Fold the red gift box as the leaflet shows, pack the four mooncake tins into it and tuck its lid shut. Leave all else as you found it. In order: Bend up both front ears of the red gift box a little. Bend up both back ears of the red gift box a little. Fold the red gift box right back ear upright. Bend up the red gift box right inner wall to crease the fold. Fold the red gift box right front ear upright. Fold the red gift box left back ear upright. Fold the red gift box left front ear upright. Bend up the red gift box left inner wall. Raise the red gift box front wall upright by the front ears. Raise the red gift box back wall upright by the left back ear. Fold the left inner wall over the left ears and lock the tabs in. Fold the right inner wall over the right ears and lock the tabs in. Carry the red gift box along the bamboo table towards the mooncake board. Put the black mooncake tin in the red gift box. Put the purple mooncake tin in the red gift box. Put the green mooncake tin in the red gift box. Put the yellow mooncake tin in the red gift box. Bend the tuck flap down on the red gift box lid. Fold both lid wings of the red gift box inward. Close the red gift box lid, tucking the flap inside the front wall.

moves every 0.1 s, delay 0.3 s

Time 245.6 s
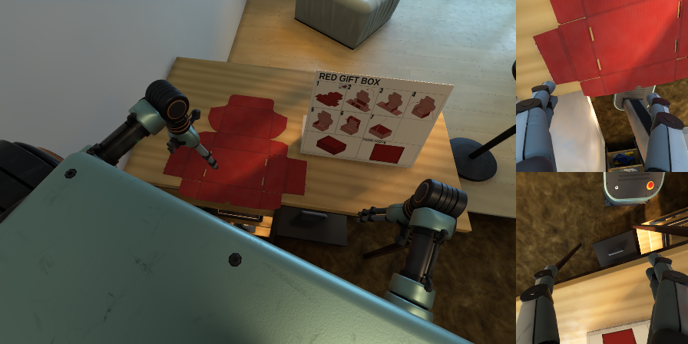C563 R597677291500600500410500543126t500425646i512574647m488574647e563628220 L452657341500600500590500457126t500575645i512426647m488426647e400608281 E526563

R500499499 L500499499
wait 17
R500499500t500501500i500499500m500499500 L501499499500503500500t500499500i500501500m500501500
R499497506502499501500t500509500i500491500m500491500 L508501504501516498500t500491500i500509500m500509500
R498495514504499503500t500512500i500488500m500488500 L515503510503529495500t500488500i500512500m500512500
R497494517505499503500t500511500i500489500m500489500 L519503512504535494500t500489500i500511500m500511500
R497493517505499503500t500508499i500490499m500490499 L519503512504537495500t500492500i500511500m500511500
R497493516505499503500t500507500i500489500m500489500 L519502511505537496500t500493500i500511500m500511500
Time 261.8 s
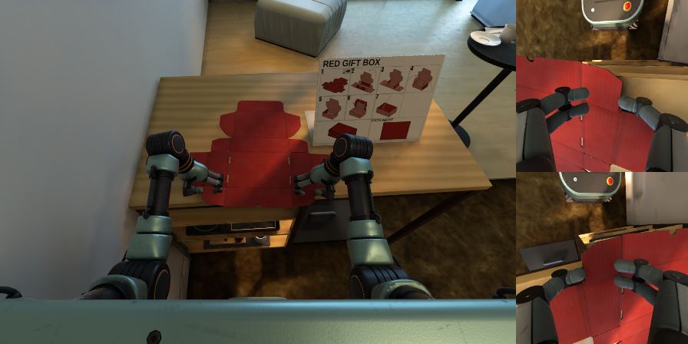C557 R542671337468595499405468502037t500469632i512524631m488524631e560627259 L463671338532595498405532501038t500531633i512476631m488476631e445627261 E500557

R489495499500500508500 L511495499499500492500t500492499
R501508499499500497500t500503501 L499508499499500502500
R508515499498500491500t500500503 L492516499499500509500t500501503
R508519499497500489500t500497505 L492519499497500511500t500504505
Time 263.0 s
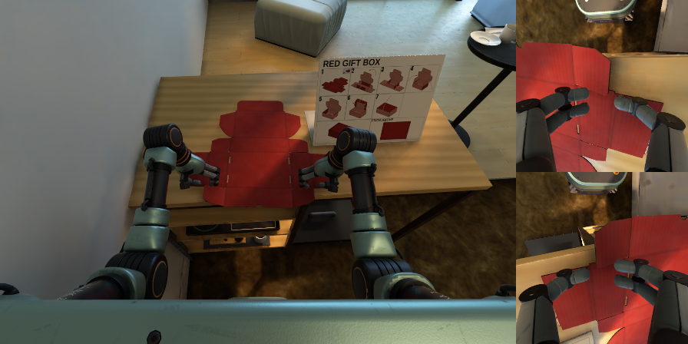C557 R547670345474596505403474501031t500475632i512524631m488524631e562626262 L459670347526597504403526503032t500525632i512476631m488476631e443625264 E500557

R501499549514501499500t500500499 L501499549514500501500
R501500549514500499500 L501499548514500501500
R499506545513500499500 L503505545513499501500
R496516540512501498500 L505516540511499501500
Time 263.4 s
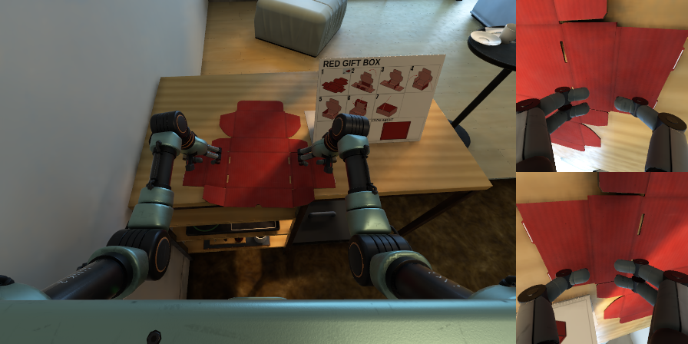C557 R548669367478595523402479497031t500475630i512524631m488524631e561621272 L458669369523595523403522507032t500525630i512476631m488476631e444620274 E500557

R496521528508501498500 L505522528508499501500
R498519511 L502519511
R499512501502500500500 L501513500
R500504497 L500504497501500500500
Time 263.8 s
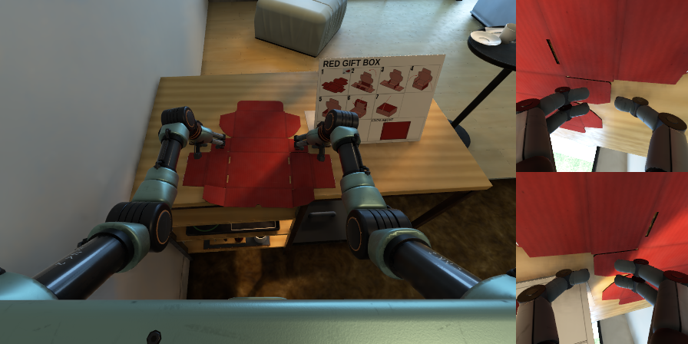C557 R547674387481590539402482493031t500475629i512524631m488524631e560614283 L459674388521590538402519510032t500525630i512476631m488476631e445612285 E500557

hold
hold
R497503497 L503503497
R493502496t500499501 L506502496
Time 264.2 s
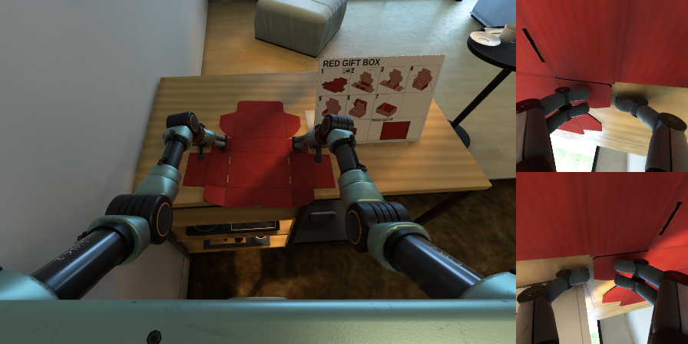C557 R547678389481589542402482493031t500476629i512523630m488524631e559612286 L460678391520589541402518510031t500524629i512476630m488476631e446609289 E500557

R491502496 L509502496i500500501
R491502496i500502502 L509502496
R494499497500500501500i500503502 L506499496500500498500t500500501i500499501
R495496497501499503500 L505495496501501497500
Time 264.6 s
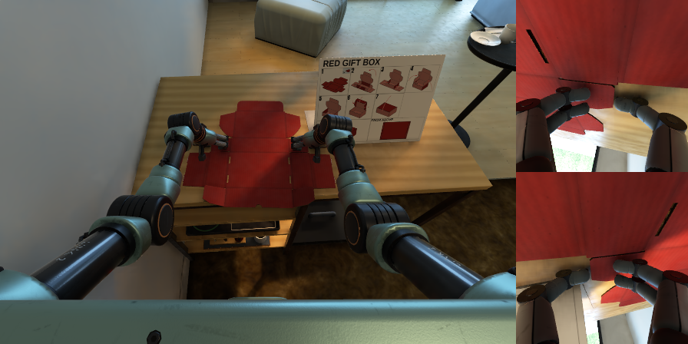C557 R545678389481589542402482493030t500475629i512522630m488524631e559612286 L461678390520589541402518510031t500525629i512477630m488476631e446609288 E500557

R496492497502499504500t500503500i500501500 L504492497502502497500t500497500
R496488497502498504500t500505499i500499499 L505488497502502496500t500495499
R494485497503498504500i500499499 L506485497503502496500t500494498
R492484497504498505500t500507498 L508484497504502495500
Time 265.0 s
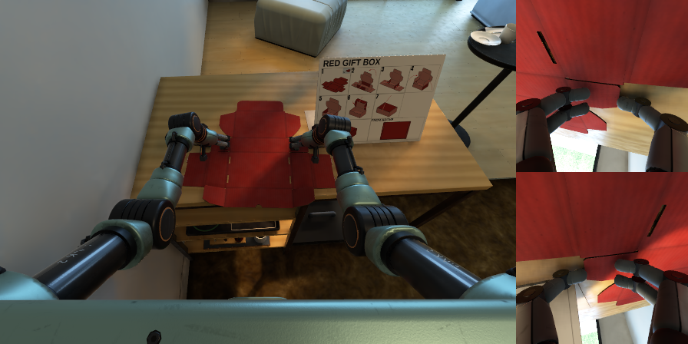C557 R544677388479588542402481492035t500471631i512524632m488524631e558613284 L463677389522588542402519511035t500528631i512477631m488476631e447611286 E500557

R489483498504497505500t500509497 L511484497504502494500t500492497
R486484498504497506500 L514484497503503494500t500491497
R483485498502497507500t500510497 L517486497502503494500t500490497
R483491498500497506500t500510497 L516491497500503494500t500490497
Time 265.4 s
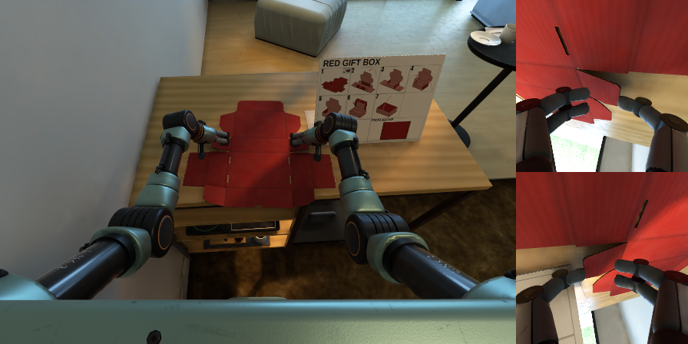C557 R543670388474585546404476488036t500470631i512524631m488524631e559616281 L464670389528585546404524515036t500529631i512477631m488476631e446614283 E500557

R492503497499500502500t500509498 L507504496498501498500
R503515496498502498500 L496516496497498502500
R507522496496502496500 L493521496496497503500
R506523496495503497500t500502502 L494522496495497503500t500499502
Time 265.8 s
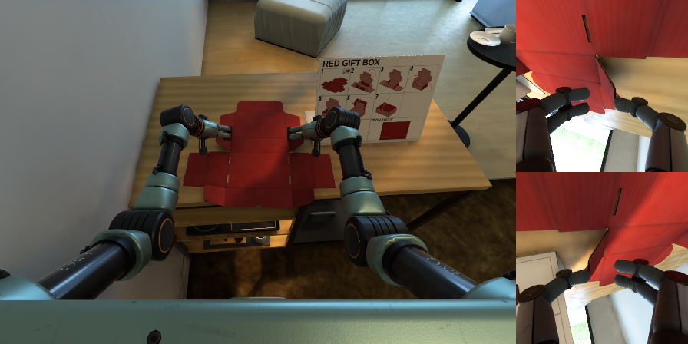C557 R538664389467581549406471484029t500477627i512524631m488524631e559616281 L468664390534581547406529519029t500522627i512477631m488476631e446615283 E500557

R506518496495502498500t500502503 L493519496496498502500t500499503
R508513496t500502503 L492510495496499500500t500498503
R508508496501498505500t500503501 L497492488493501497500t500498502
R506504496505495510500t500501501 L505476479489502494500t500500501
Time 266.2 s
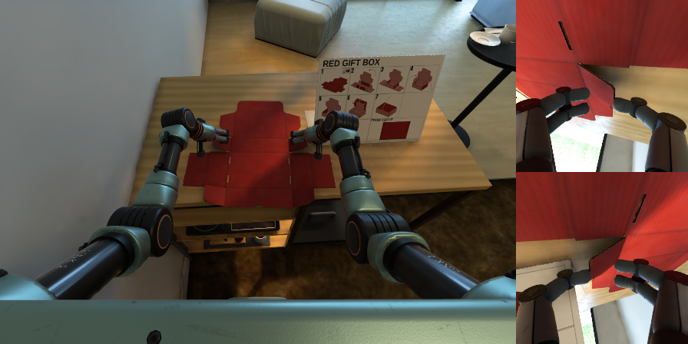C557 R543670389474585546403477488030t500477628i512524631m488524631e560616282 L463670390527585545404523515030t500523628i512477631m488476631e445613284 E500557

R504504496504494511500t500497500 L517477476487502492500t500503500
R502506496502495510500 L528486477487502490500
R501503499500497506500t500497499 L534493479488503489500
L536495480487503489500
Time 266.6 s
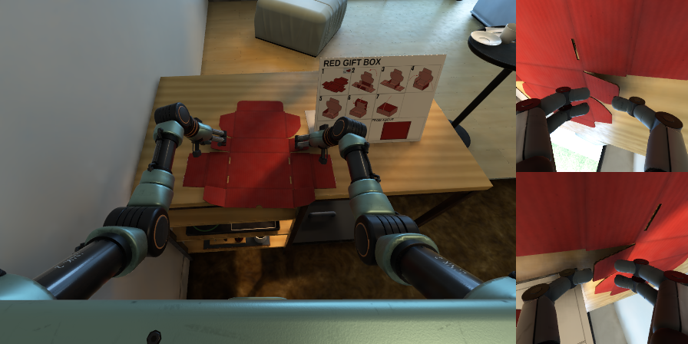C557 R546674387464581547407469483027t500479630i512524631m488524631e564616280 L464666383533588534406531513028t500522630i512477631m488476631e444613283 E500557

Rt500499500 L535495480487502489500
Rt500499500 L535495479488502489500
L536497478488502489500
L537501479489502490500
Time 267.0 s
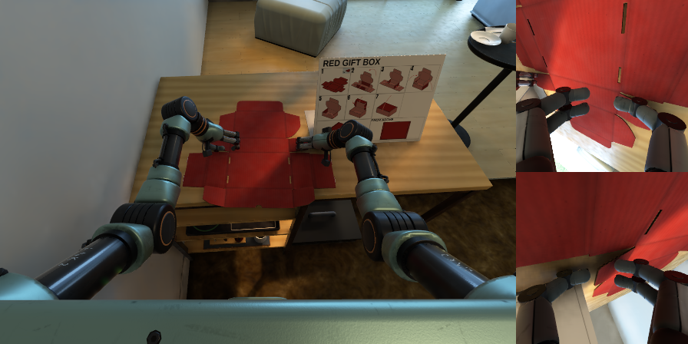C557 R546675387457578545410462479030t500476629i512524631m488524631e567615282 L479663374548586516412547508030t500524630i512477631m488476631e447612285 E500557

L535512481493501494500
L531522484497501497500
L519522490
R498499499 L505516496
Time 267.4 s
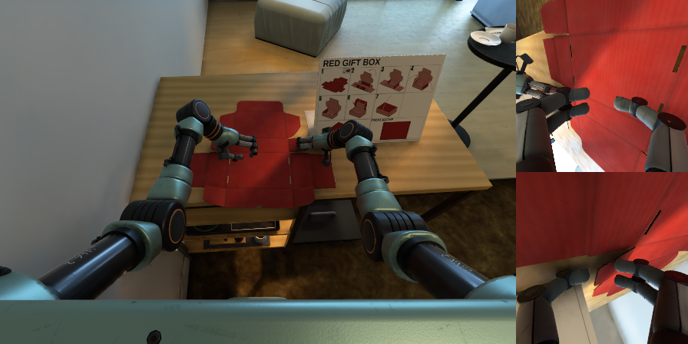C557 R546675387457578545410462479031t500475629i512524631m488524631e567615282 L495663365561580500420560502030t500524630i512477631m488476631e452611286 E500557

R489501499500502497500 L499515499
R479501500500504493500 L498515499
R478495500500505491500 L499513498t500503501
R482488502500505492500
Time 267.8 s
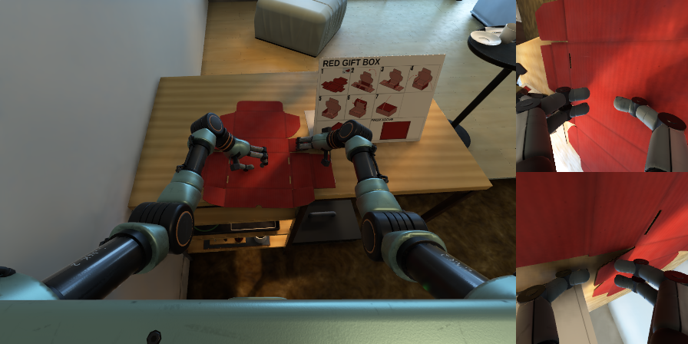C557 R545676387458578546409463480031t500475629i512524631m488524631e567615282 L502672362562579499421562501030t500523630i512477631m488476631e456611285 E500557

R483483502500501499500 Lt500508504
R482480502500496507500 L501510498t500509504
R480483500500493511500 Lt500511505
R478487500500492513500t500501500 Lt500512505
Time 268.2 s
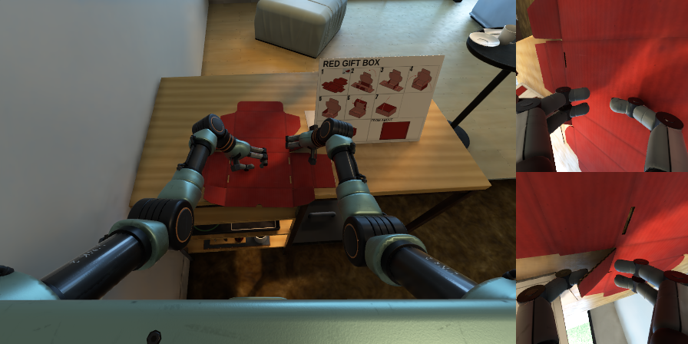C557 R537672389469582548405473486031t500475630i512524631m488524631e559616282 L502674364560580500420560501025t500519626i512477631m488476631e457610288 E500557

R476492500500492514500 Lt500513505
R475497500500492514500 Lt500513506
R476503500500492514500 Lt500514506
R478508500500492514500 Lt500514506
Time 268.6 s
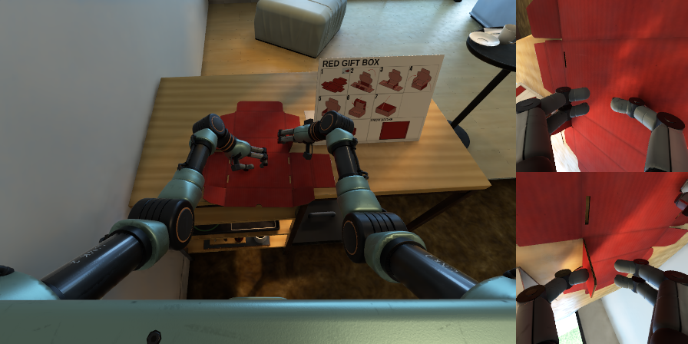C557 R527665388451575544413457476032t500474630i512524631m488524631e558615283 L502673364560580500420560501026t500520627i512477631m488476631e456610288 E500557

R482511500500495509500t500501499 Lt500514505
R486512501 Lt500515505
R489510501500500501500
R493508501 Lt500515505
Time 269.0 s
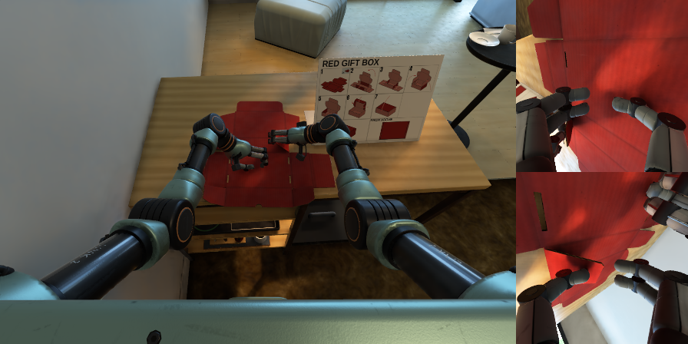C557 R517667388432563538426441467031t500475630i512524631m488524631e559611289 L502673364560580500420560501028t500522628i512477631m488476631e456610288 E500557

R497506501 Lt500515505
R499504501t500500501 Lt500516505
R499503501
Lt500515504
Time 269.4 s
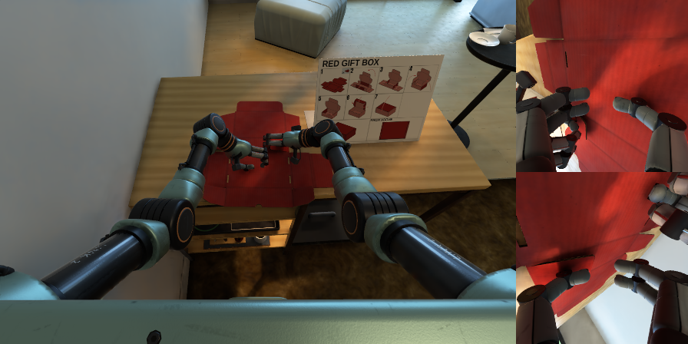C557 R513671388431562537428440466030t500476629i512524631m488524631e557609291 L502673364560580500420560501029t500523629i512477631m488476631e457610288 E500557

hold
Rt500499501
Rt500498501
Lt500514503
R499502501
R501499501500499500500
R505494502t500498501
R510489502499500499500 Lt500513504
R514487501499502497500
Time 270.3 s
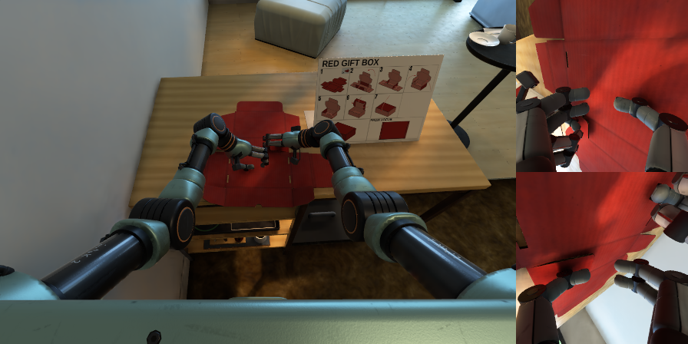C557 R513671388431562538427440467030t500476629i512524631m488524631e557608292 L502673364560580500420560501030t500524628i512477631m488476631e456610288 E500557

R518489501500505492500t500499500
R522492502500507487500
R523498503499508486500t500501499
R523502500499508486500 Lt500512504
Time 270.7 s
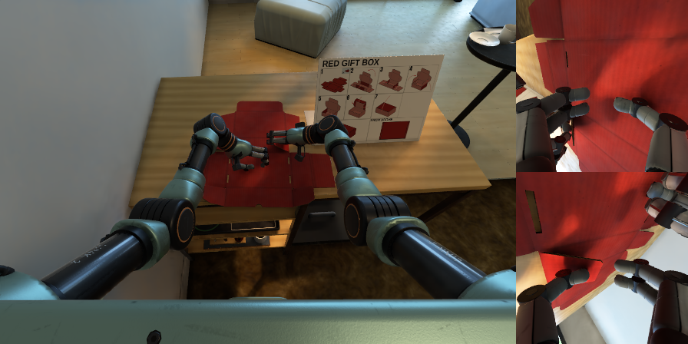C557 R517667388433564538426442467032t500475630i512524631m488524631e558611289 L502673364560580500420560501030t500524628i512477631m488476631e457610288 E500557

R517501482497506489500
R513498465494504492500
R521499464493503493500
R531502470494503492500 Lt500512504
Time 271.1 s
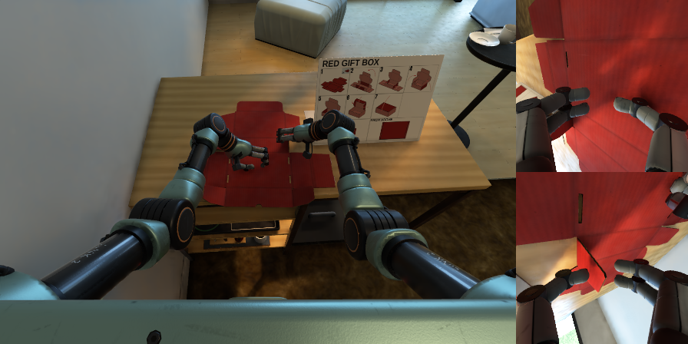C557 R528665388452576544412458477031t500475630i512524631m488524631e558615284 L502673364560580500420560501030t500524628i512477631m488476631e457610288 E500557

R539506477494504492500
R542508482495504492500 Lt500511504
R542509485495503492500
R541511485495503492500
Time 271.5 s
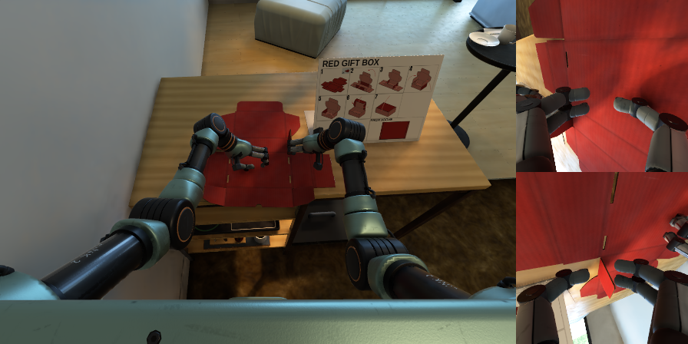C557 R539665373464584540407467485031t500475629i512524631m488524631e560623272 L502673364560580500420560501030t500524628i512477631m488476631e457610288 E500557

R537519489497503493500
R532527495498502494500 Lt500511504
R518525499499501496500
R504517500
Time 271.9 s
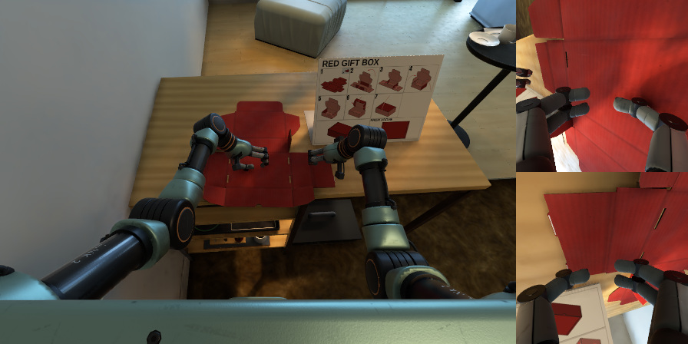C557 R558669365477591535403478493031t500475629i512524631m488524631e570625266 L502673364560580500420560501030t500523628i512477631m488476631e456610288 E500557

R494508501 Lt500510504
R490504501
R487503501499500500500
R488502501t500499501i500502502
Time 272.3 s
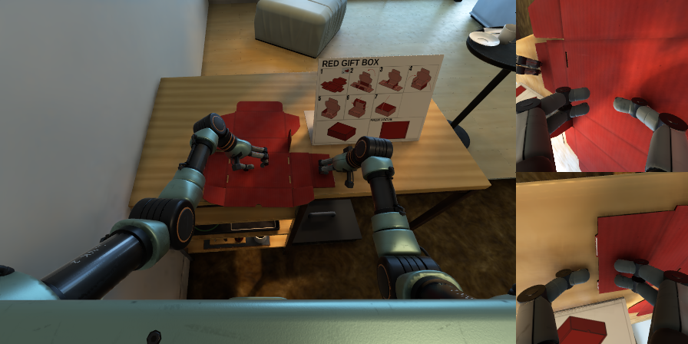C557 R567678364483592535402484495031t500476629i512523630m488524631e573625265 L502673364560580500420560501030t500523628i512477631m488476631e456610288 E500557

R491499501
R494495501500500501500i500503502
R495491501500500502500t500501501i500501501
R495489502500499502500i500500499
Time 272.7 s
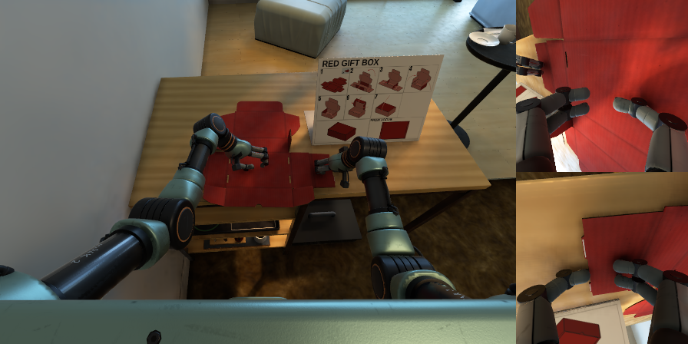C557 R563678364483592534401484495030t500475629i512522629m488524631e571625265 L502673364560580500420560501029t500523628i512477631m488476631e456610288 E500557

R493487502500499502500t500504499
R492485502500499503500
R489484502500499503500t500506498
R486485502500499503500t500507497 Lt500510504
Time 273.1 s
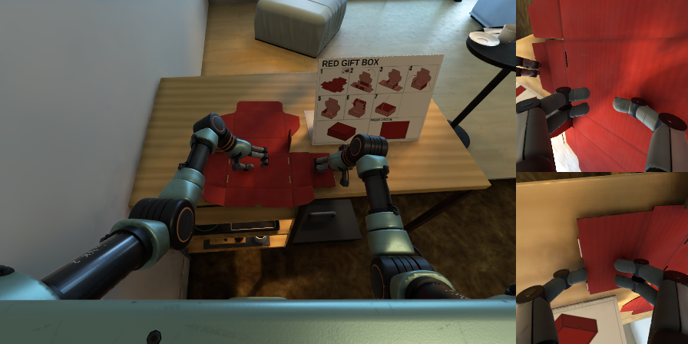C557 R562675363482592534402483494035t500472631i512524631m488524631e571625265 L502673364559580500420559501029t500523628i512477631m488476631e456610288 E500557

R483486502500499503500t500508497
R481488502500499503500t500508497
R479490501499499504500t500509497
R479494501499499504500
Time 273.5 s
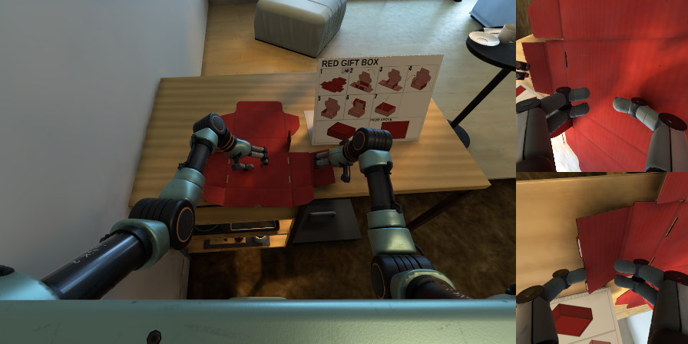C557 R560669363479592534402480493035t500471631i512523630m488524631e571625265 L502673364559581500419559501029t500523628i512477631m488476631e456610288 E500557

R479498500499499503500t500507499
R480499500499499503500t500504501
R484500500499499503500
R488501500t500499504
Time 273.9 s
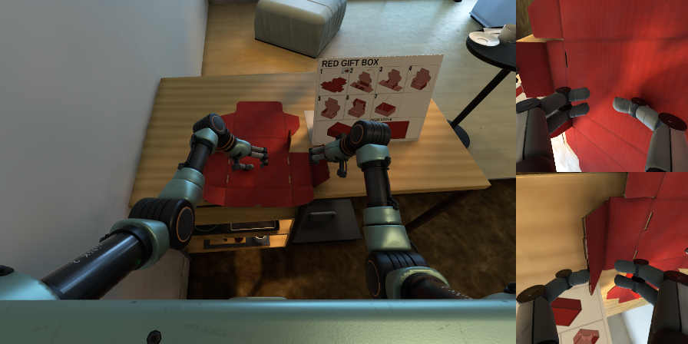C557 R554663364475591534403476492029t500477627i512523630m488524631e568625267 L502673364559580500420559501029t500523628i512477631m488476631e456610288 E500557

R500503500t500496504
R514504500499501499500t500495504
R523505500499502497500t500494504
R525507497499501497500t500494504
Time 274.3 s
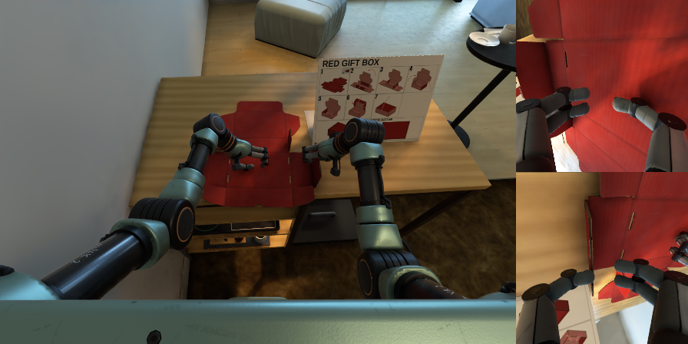C557 R549661364472590534404474491024t500482626i512523630m488524631e565625267 L502673364560580500420560501029t500522628i512477631m488476631e456610288 E500557

R523511482494500499500t500497501
R519514466488500500500t500499499
R509513457485500503500 Lt500511504
R496509458484499507500
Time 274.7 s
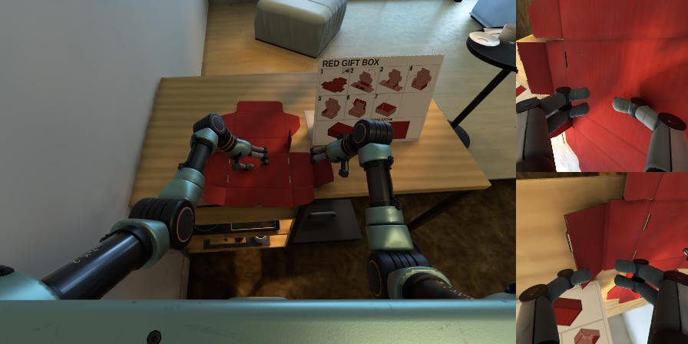C557 R557663363475591533403477492030t500476631i512523630m488524631e571625266 L502673364560580500420560501029t500522628i512477631m488476631e456610288 E500557

R481505466485499510500
R469504476488499511500
R464514488493499510500
R465524497497499507500
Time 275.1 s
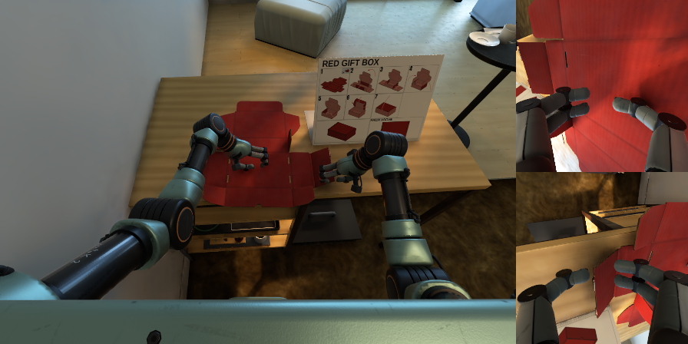C557 R561668345470595514404471497031t500475630i512523630m488524631e578626259 L502673364560580500420560501029t500522628i512477631m488476631e456610288 E500557

R469519501499500500500
R474507501500500494500
R478495501500500494500 Lt500512504
R483488502
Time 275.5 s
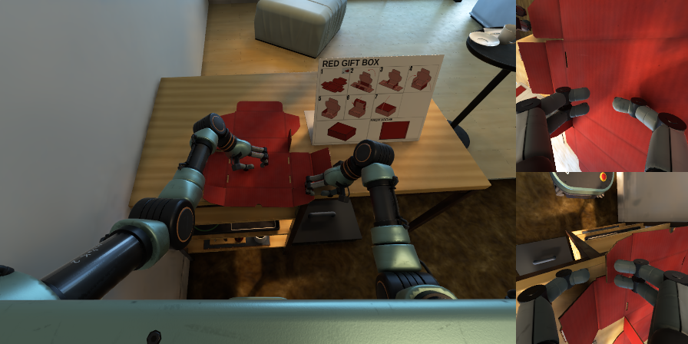C557 R547674337457590502410457500031t500475630i512523630m488524631e571628257 L502673364560580500420560501029t500522628i512477631m488476631e456610288 E500557

R488486502500500504500
R491487501500500510500
R492488501500500512500
R490488502500500513500
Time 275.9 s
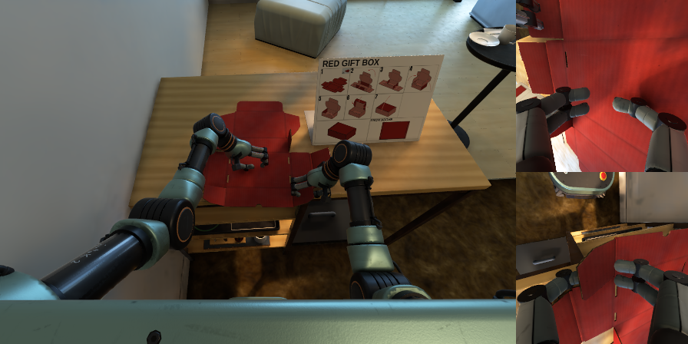C557 R538673337463593502407463500031t500475630i512523630m488524631e560628258 L502673364560580500420560501029t500522628i512477631m488476631e457610288 E500557

R484488502500499513500t500501499
R478490502500499513500
R475493502500500513500
R475497501500500513500
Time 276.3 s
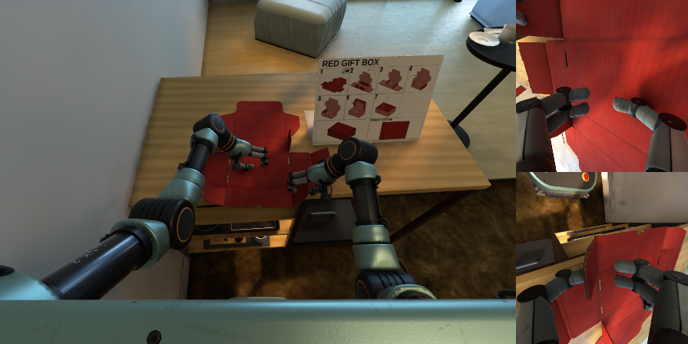C557 R533667337448585503415448500032t500475630i512523630m488524631e563628258 L502673364560580500420560501029t500523628i512477631m488476631e456610288 E500557

R476504501500500513500
R477508501500500513500
R481510501500500508500
R486510501500500504500
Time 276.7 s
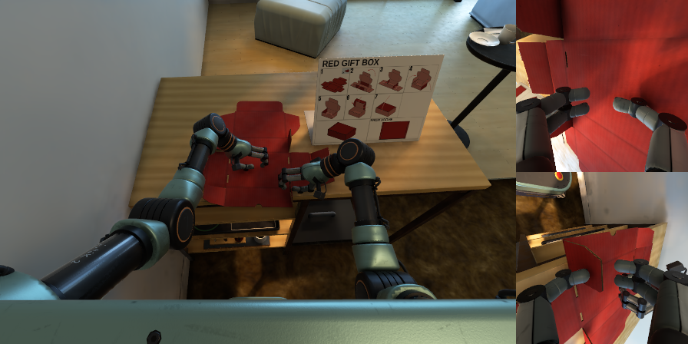C557 R523664338432574502426432499031t500475629i512523630m488524631e563628258 L502673364560580500420560501029t500523628i512477631m488476631e456610288 E500557

R490509502
R493507502
R496505502
R498505501
